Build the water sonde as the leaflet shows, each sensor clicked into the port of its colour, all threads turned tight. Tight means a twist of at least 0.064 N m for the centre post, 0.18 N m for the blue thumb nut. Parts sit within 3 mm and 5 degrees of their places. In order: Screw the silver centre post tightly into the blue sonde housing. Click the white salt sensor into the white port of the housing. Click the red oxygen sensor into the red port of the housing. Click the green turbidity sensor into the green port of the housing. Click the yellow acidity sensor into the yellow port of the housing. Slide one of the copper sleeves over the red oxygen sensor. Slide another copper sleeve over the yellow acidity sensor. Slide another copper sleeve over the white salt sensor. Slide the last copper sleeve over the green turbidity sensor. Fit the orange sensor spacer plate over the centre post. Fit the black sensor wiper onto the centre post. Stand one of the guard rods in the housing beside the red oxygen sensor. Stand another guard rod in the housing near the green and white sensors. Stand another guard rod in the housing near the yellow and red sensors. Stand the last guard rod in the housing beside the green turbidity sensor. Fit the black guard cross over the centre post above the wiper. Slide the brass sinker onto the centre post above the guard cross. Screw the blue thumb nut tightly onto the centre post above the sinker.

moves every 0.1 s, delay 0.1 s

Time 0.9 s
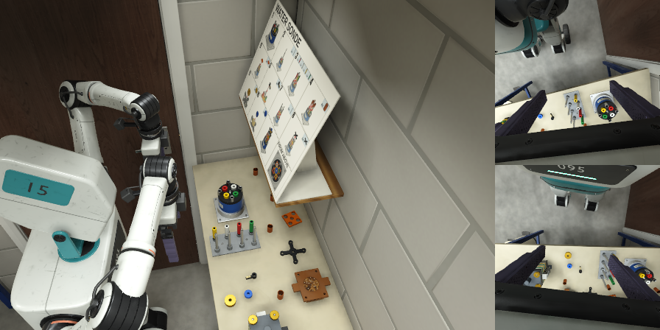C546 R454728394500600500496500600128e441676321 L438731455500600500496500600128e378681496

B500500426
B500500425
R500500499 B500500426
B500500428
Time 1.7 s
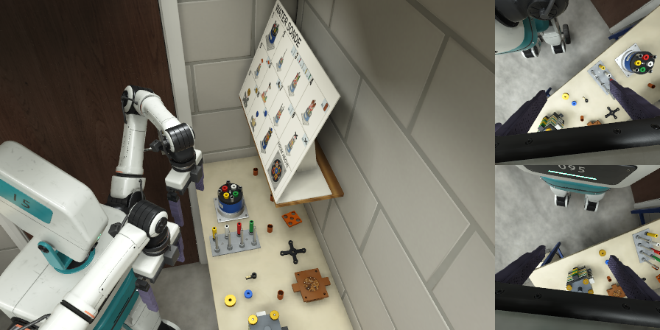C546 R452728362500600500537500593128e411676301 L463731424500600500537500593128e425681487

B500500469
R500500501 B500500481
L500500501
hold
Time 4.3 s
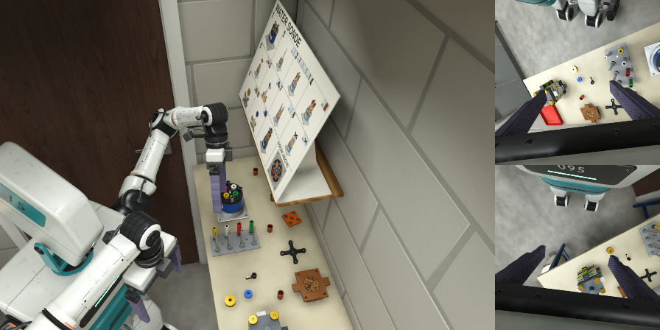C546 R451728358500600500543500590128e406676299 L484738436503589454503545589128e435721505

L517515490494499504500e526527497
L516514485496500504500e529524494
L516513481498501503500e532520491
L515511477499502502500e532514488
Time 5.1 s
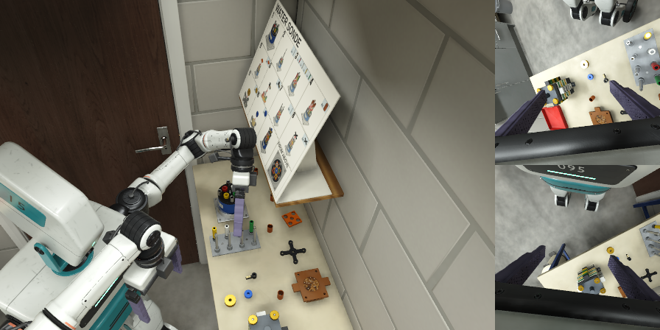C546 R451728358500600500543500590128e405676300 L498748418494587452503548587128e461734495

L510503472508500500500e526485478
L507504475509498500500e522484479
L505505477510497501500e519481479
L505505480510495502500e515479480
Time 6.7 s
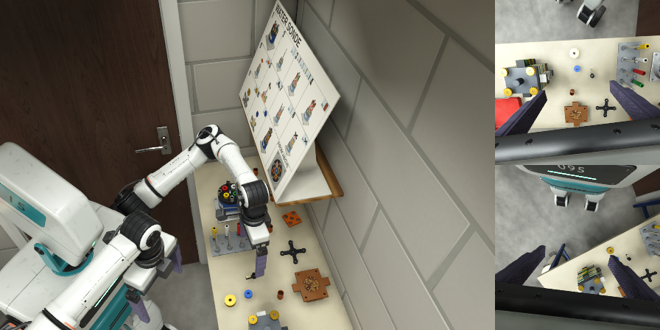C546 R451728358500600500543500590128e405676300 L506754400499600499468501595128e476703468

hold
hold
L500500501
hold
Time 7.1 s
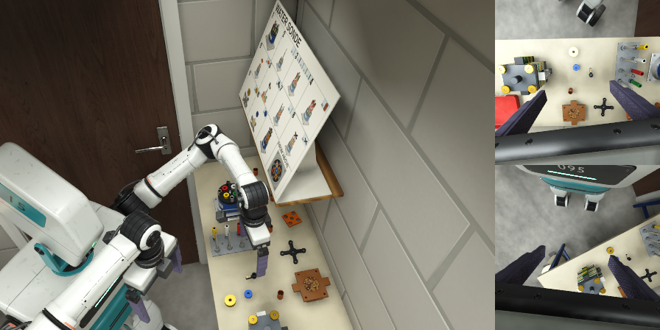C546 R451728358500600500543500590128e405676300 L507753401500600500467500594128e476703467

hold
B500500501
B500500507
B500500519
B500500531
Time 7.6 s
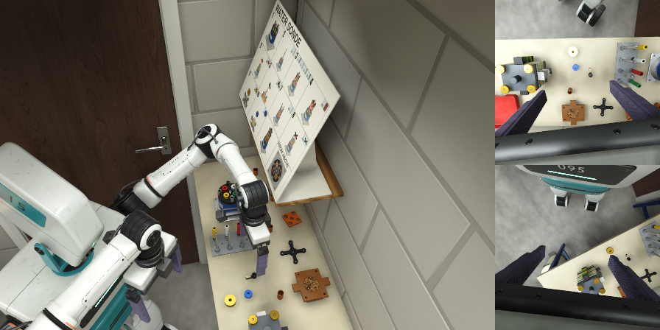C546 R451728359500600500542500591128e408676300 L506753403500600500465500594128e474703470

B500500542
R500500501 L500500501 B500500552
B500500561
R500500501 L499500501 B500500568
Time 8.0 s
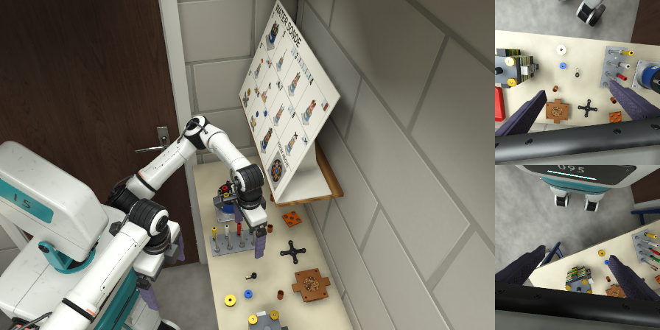C546 R454728369500600500529500596128e420676306 L502753420500600500453500588128e459703484

R500500501 L499500501 B500500572
B500500575
B500500575
B500500573
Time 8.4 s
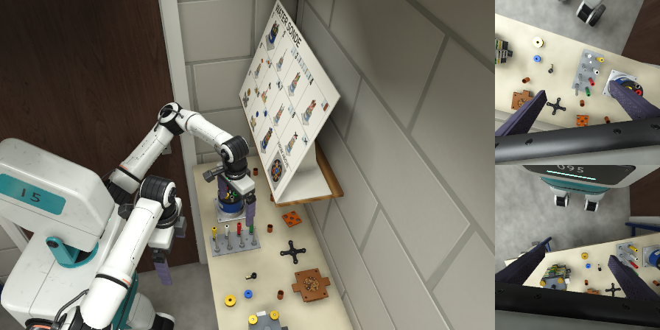C546 R455728387500600500506500600128e437676317 L490753447500600500434500575128e434703500

L500500500501499500500 B500500570
B500500565
L500500500500500500500 B500500557
L500500499 B500500547
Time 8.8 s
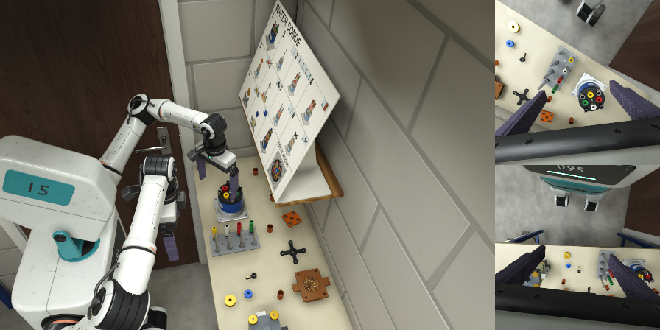C546 R452728403500600500485500599128e448676330 L474753470500600500419500559128e409703508

B500500537
L501500499 B500500526
B500500514
R501500499 L501500499 B504500504
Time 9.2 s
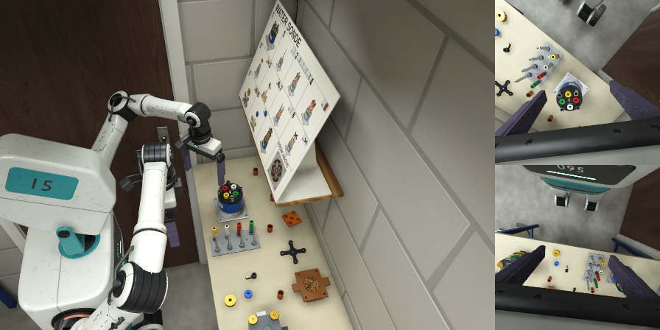C546 R450728410500600500475500597128e453676337 L465753479500600500414500550128e399703510

B516500499
B530500499
B537500500
B531500500
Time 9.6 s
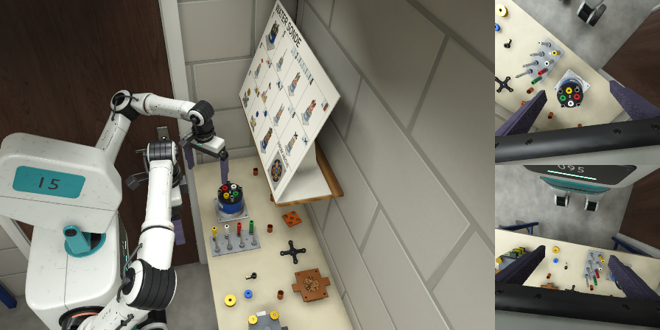C546 R458728412500600500475500597128e463676339 L474753481500600500414500550128e410703513

B516500500
hold
hold
hold
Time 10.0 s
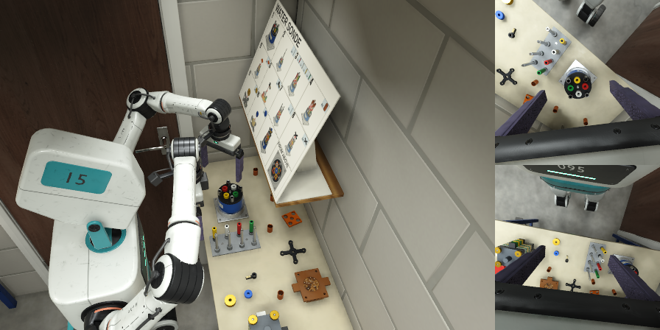C546 R465728414500600500475500597128e467676340 L480753482500600500414500550128e414703514

hold
hold
hold
R514501503 L509507506503499499500
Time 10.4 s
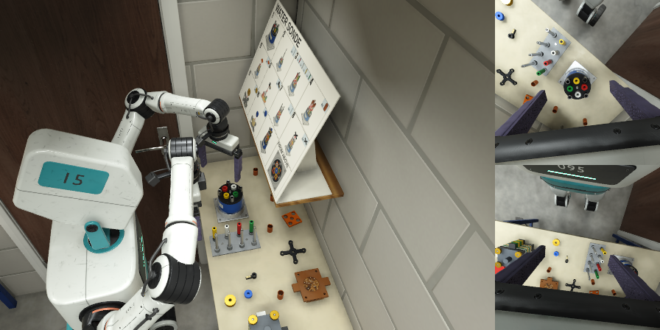C546 R464728414500600500475500597128e467676340 L480753482500600500414500550128e414703514

R530503505 L519515513506499497460
R543506504 L527524519511498494460
R548509501e513512505 L532529522515497491460
R542510490 L533532524519496490500
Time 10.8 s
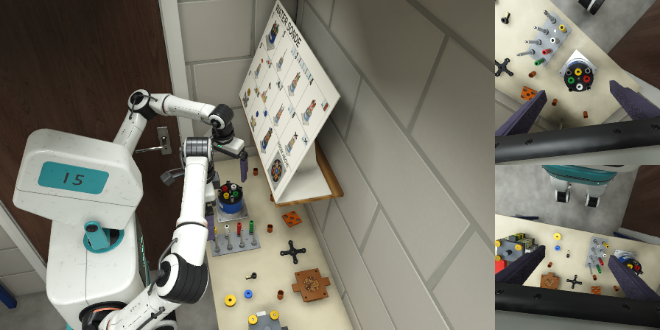C546 R479730415499600500475500597128e473681342 L489761489506599512412500548128e418705513

R530510478 L533533524521496489460
R511509464 L532533523521496489460e521502490
R494508454 L531532523520496490460e525503488
R483507449 L530532523519497491471e528508487
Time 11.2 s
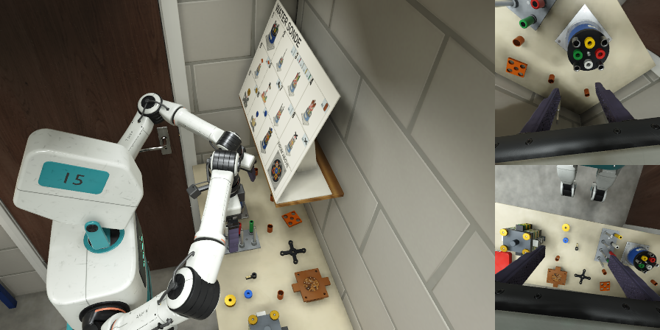C546 R488735403500600500475500597128e476683327 L503776499519589542409499542050e428706508

R479508449 L531533522516498492500
R479510450e491506450 L533532521510498495500e527523490
R482511450e489509451 L534530520504499497500e523529493
R486515450e490516452 L536526521
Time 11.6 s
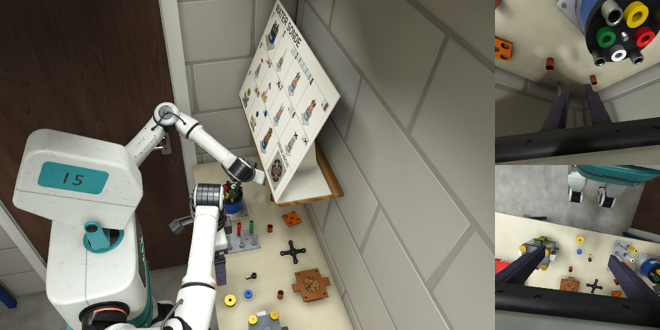C546 R480739381501600501475499597128e472686304 L517790509524577559408499539032e440715503

R491519451e490521454 L538520521
R498522456e491523460 L537512519
R501522465 L533507517
R501520481 L524505513
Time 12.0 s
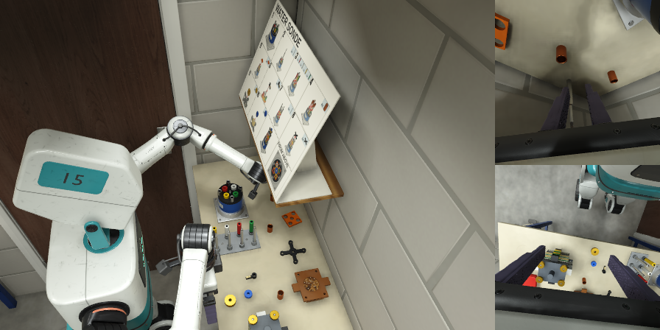C546 R477748361500600501475499597128e468696285 L533798517524577559408499538032e449723497

R500517495 L514504508
R500509500 L506502504
R500502500 L502500501
R500500500
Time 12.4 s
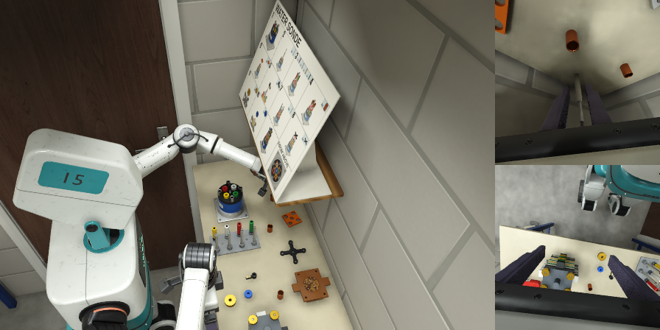C546 R477753358500600500475500597128e468699284 L538799520525577559408500539032e451725495

hold
L501501502
L504502511
L508504520
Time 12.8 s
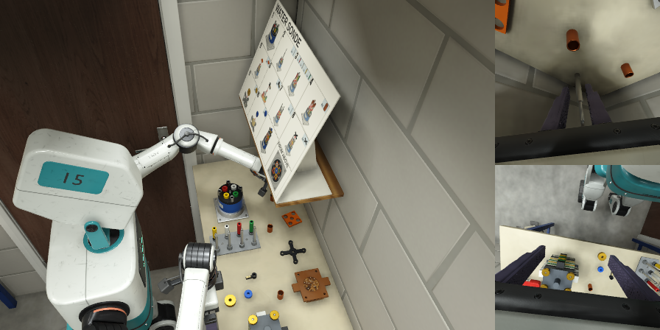C546 R477753358500600500475500597128e468698284 L539799521525577559408500539032e451726495

L508504521
L507503516
L504501508
L502500503
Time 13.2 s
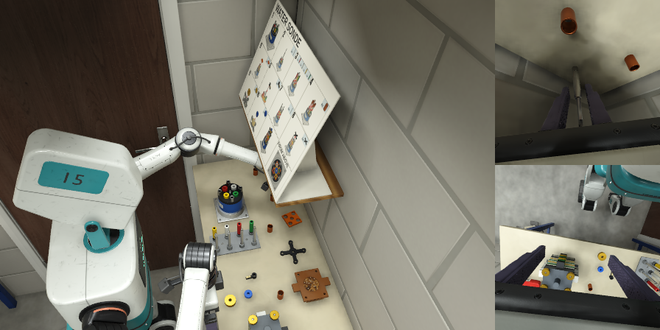C546 R477753358500600500475500597128e468698284 L542801529525577559408500539032e453729494

hold
L500500500500500500468
hold
hold
hold
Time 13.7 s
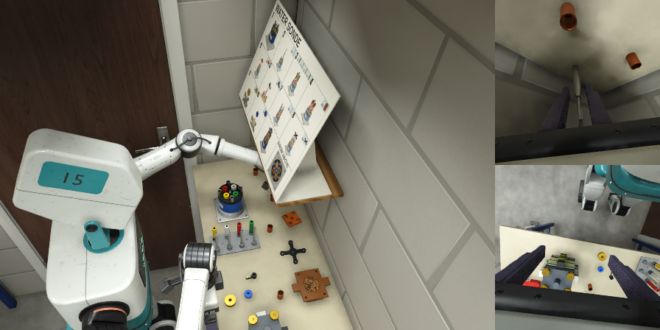C546 R477753358500600500475500597128e468698284 L542801529525577559408500539032e453729494

hold
hold
L499499499
L494492497
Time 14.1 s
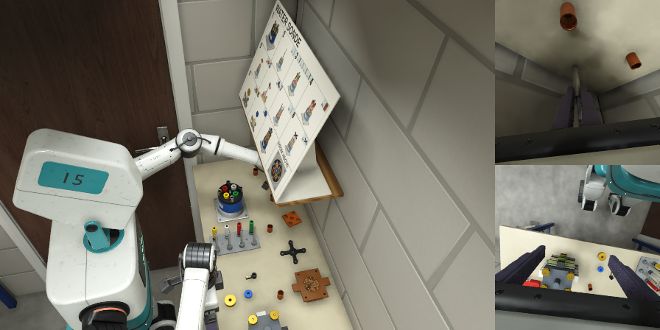C546 R477753358500600500475500597128e468698284 L542801529525577559408500539013e453729494

L488486494500501500500
L474487487500502500500
L460492481500502500500
L454489479500503500500
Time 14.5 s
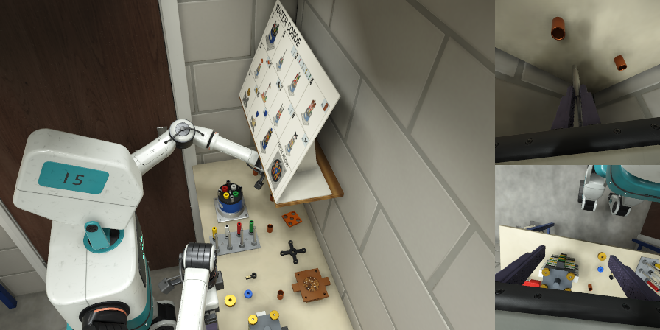C546 R477753358500600500475500597128e469698284 L531796524527576559409501541013e444722502

L453483479500504501500
L456475480500504501500
L460468481500503501500
L463465479500503501500
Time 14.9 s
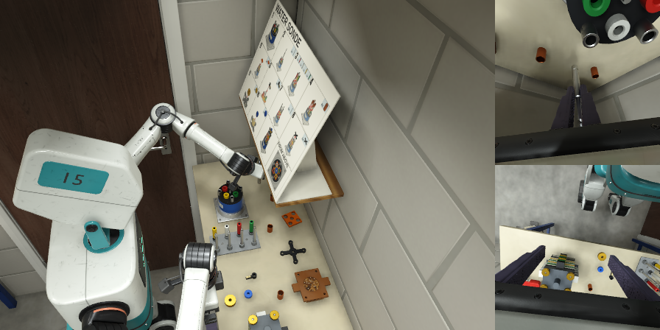C546 R477753358500600500475500597128e469698284 L512786515531576557412501547013e428714512

L465465476500504501500e474482506
L467466473500504501500
L467469469500503501500
L469475468500502501500
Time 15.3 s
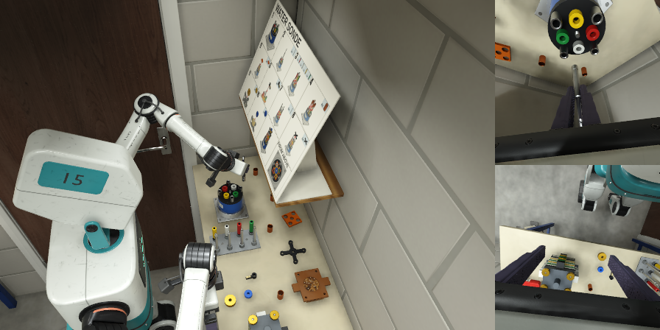C546 R477753358500600500475500597128e468699284 L497771503534576555415501553013e417707514

L474481470500502501500
L482490478
L489498487
L495501494
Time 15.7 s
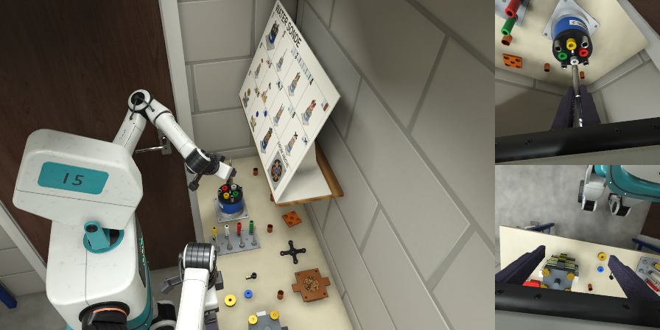C546 R477753358500600500475500597128e468699284 L488766493535576554416500554013e416704513

hold
hold
hold
L501510499
L501518499
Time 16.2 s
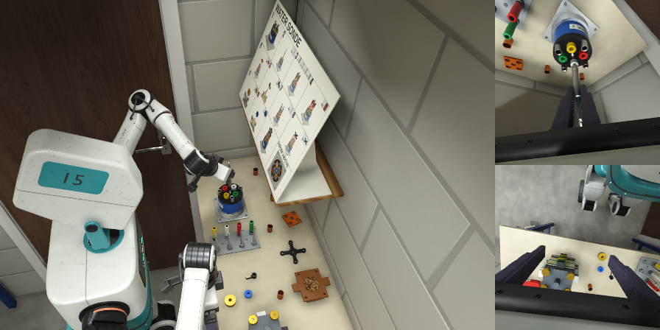C546 R477753358500600500475500597128e468699284 L488767493535577554416500554013e417704513

L501517499e504503501
L500512499e503501500
L500509500e502502500
L500508500
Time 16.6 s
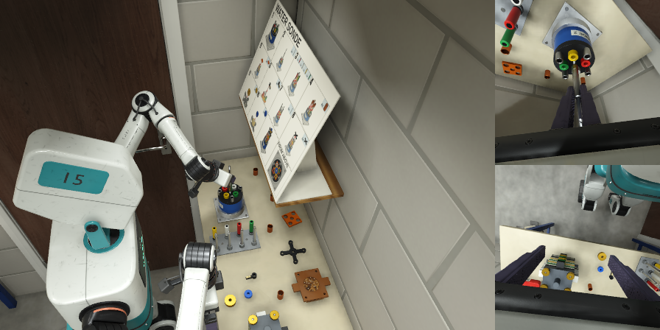C546 R477753358500600500475500597128e469698284 L488774492535577554416500554013e419706513

L500507500
hold
hold
L501501500500507500500
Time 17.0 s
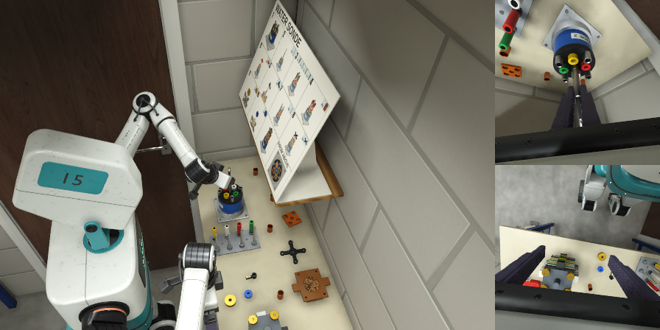C546 R477753358500600500475500597128e468699284 L488775492535576554416500554013e419706513

L502501500500514500500
L502501500500516500500
L502501499500516500500
L502501499500516500500
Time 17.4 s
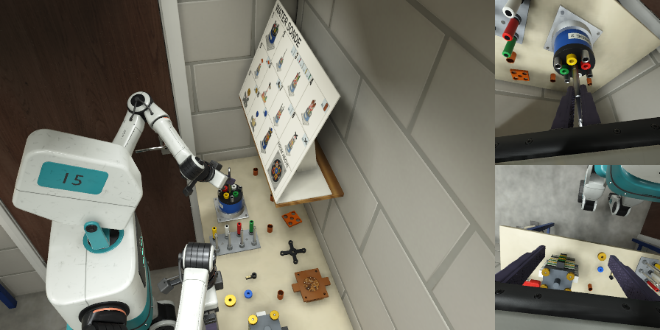C546 R477753358500600500475500597128e468699284 L488775492545576547428500569013e410710518

L502501499500515500510
L502501500500510500508
hold
L501501500
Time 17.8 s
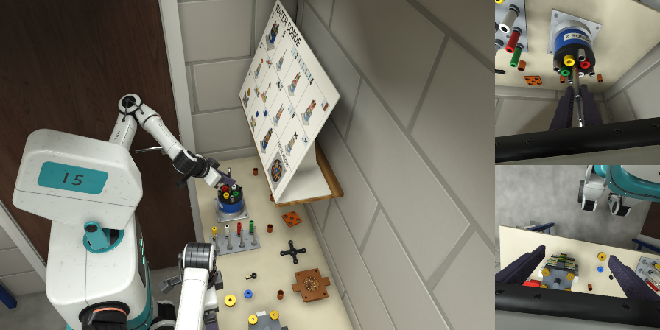C546 R477753358500600500475500597128e468699284 L489775492552576538441500581023e403715521

L500500500499500501500
L499501500495500507500
L499501500492500512500
L499501499490500514500e505491496
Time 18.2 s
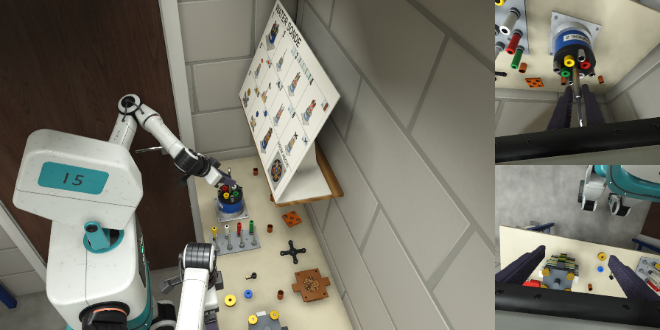C546 R477753358500600500475500597128e468699284 L488776492546582534441500581021e404714521

L498502498489500515500
L498502498489500515500
L499502499489500514500
L499502499489500514500
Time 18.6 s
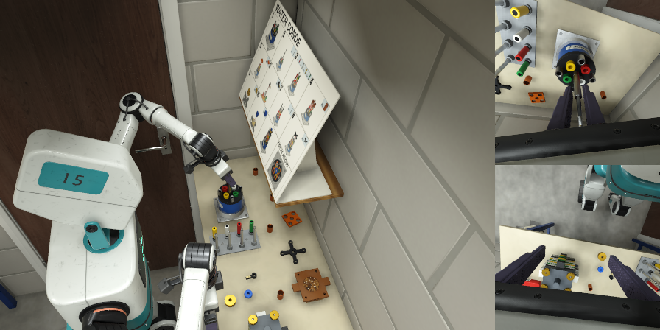C546 R477753358500600500475500597128e468699284 L488776491526594520441500581021e408711519

L498502499490500514500
L498502499490500515500
L499502499490496513500
L499501499493477507500e510496495
